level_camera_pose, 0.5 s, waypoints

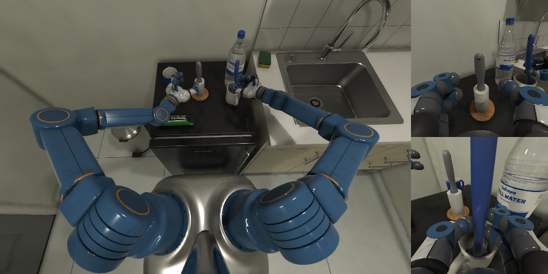R 161 664 590, -71 26 65, 68 2 74, 14, tips 0 -19 116, 15 19 118, -15 18 117. L -81 604 547, 47 9 88, 88 0 -47, 57, tips 0 40 116, 15 -39 117, -15 -39 118. Camera 802, 0 91 42, 100 0 0
R540666398429526565568502574014t500500500i500500500m500500500 L480651387547509588588500453057t500500500i500500500m500500500

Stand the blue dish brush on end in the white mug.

R541665397429526565568502573031t500488500i500511500m500511500 L478654384553525581582509443062t500502500i500497500m500497500
